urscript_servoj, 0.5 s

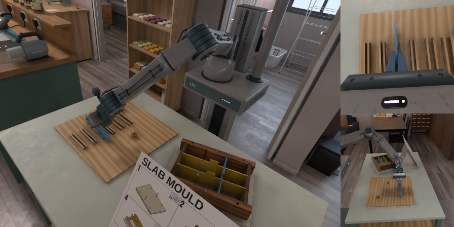R joints -18 70 -40 79 0 37 -88, 660 -195 858, 0 -61 -79, -100 -1 0, 3. Torso joints 590. Base. Camera 1005 471 1454, -63 -50 -59, -67 74 9
servoj([-0.3141, 1.2271, -0.7025, 1.3787, -0.0037, 0.6499, -1.5437])
rq_move(248)
set_torso([0.590])
set_base([0.000, 0.000, 0.0000])

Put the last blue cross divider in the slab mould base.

servoj([-0.3202, 1.1841, -0.7085, 1.3969, -0.0151, 0.6691, -1.5542])
rq_move(254)
set_base([0.000, 0.000, -0.0003])
